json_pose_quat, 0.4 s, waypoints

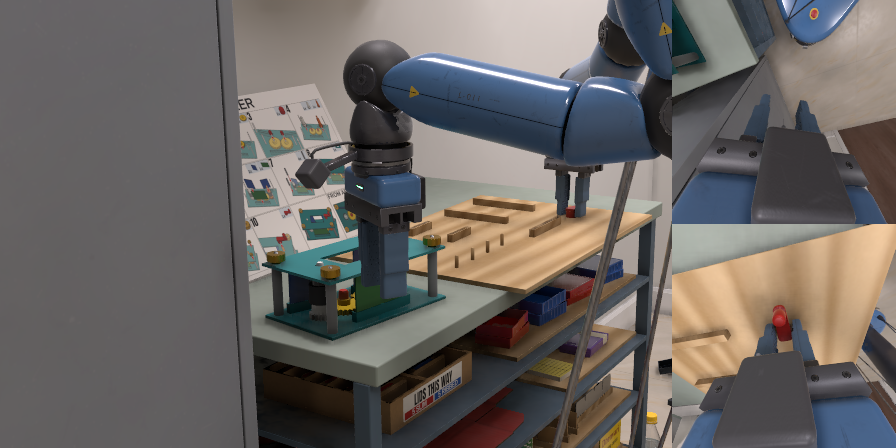R 340 -606 24, 1 6 -100, -99 12 0, 25. L 289 216 128, 0 0 -100, -81 59 0, 39. Base. Camera -204 1116 451, 51 -83 -24, -86 -51 -4
{"right": {"position": [0.340, -0.606, 0.024], "rotation": [0.022, -0.665, 0.747, 0.018], "gripper": 0.025}, "left": {"position": [0.289, 0.216, 0.128], "rotation": [0.001, -0.453, 0.892, 0.001], "gripper": 0.039}, "base": [0.000, 0.000, 0.000]}

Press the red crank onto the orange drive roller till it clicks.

{"right": {"position": [0.340, -0.606, 0.025], "gripper": 0.000}, "left": {"position": [0.289, 0.215, 0.128]}}
